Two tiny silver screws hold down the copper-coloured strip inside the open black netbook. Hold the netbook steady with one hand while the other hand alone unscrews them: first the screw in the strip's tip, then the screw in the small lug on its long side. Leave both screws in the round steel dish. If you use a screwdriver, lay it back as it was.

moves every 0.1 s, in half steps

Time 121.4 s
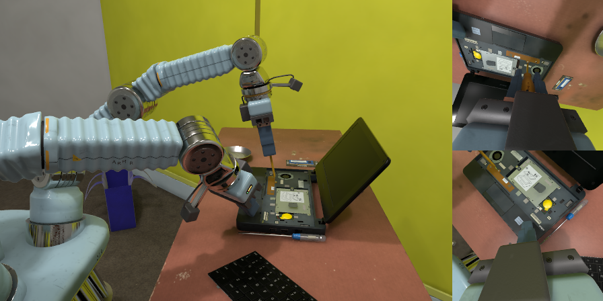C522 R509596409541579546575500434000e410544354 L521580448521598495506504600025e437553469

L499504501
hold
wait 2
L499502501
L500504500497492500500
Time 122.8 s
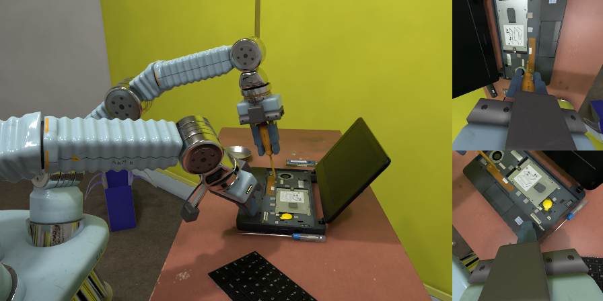C522 R509596409541578546575499434000e410544354 L521581448522597494405523520025e435552468

L500506500471370507500
L500506500470370509500
L501506501470370509500
L500506500470370509500
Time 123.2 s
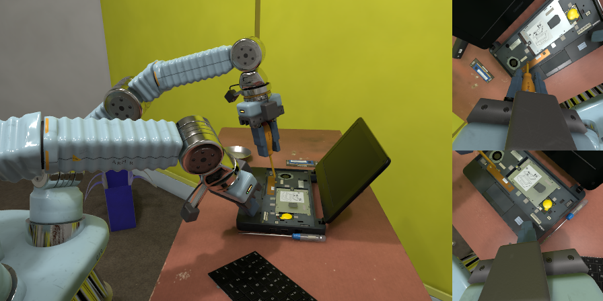C522 R509596409541578546575499434000e410544354 L521581448522597494424514436025e435552467

L500506500471370507500
L500506500471370507500
L501506501471370507500e503508486
L501506501470370509500
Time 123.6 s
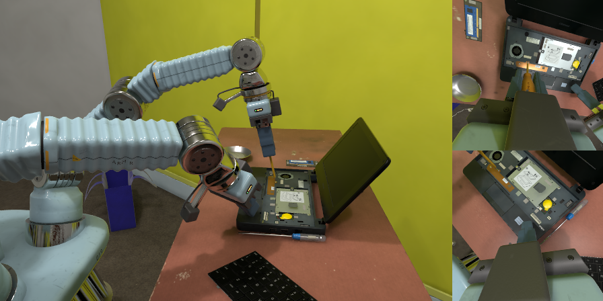C522 R509596409541578546575499434000e410544354 L521581448522597495501494400025e435552465

L501506501471370507500
L500506500471368507500
L500506500471370507500
L501506501471370507500
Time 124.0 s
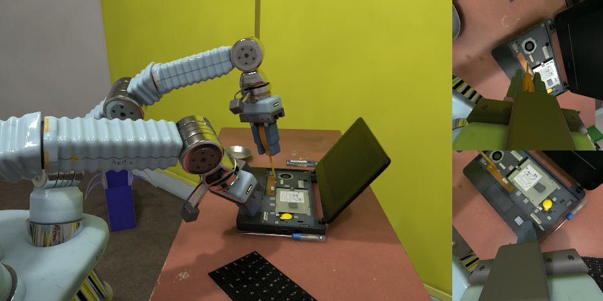C522 R509596409541578546575500434000e410544354 L521580448522597495577479440025e435553464

L501506501470372509500
L501506501470370509500
L501506501471370507500
L500506500471368507500
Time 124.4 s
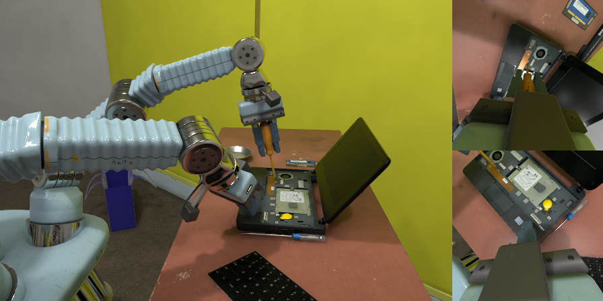C522 R509596409541578546575500434000e410544354 L521580448522597494595480524025e435554464

L500506500471370507500
L501506501473378509500e502510487
L501506501481418506500
L500506500493462504500
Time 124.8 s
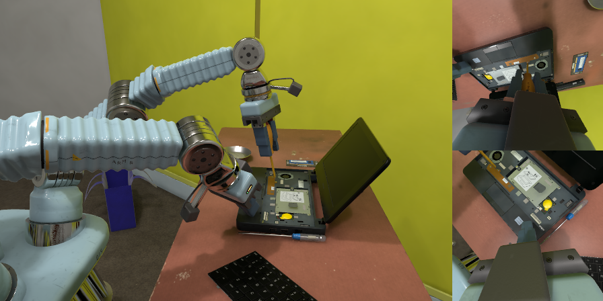C522 R509596409541578546575500434000e410543354 L521580448522597494552494585025e435554462

L497498500
L496492501503506500500
L494488503511548498500
L494486503521592494500
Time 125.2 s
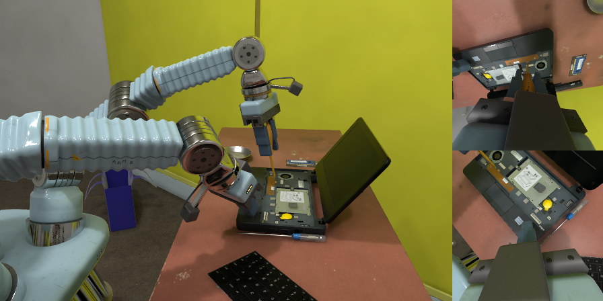C522 R509596409541579546575500434000e410543354 L521580448521598495558491581025e436555462

L496488501526620493500
L496488501527626494500
L497490503529628493500e514512512
L497494503529628493500e511512509
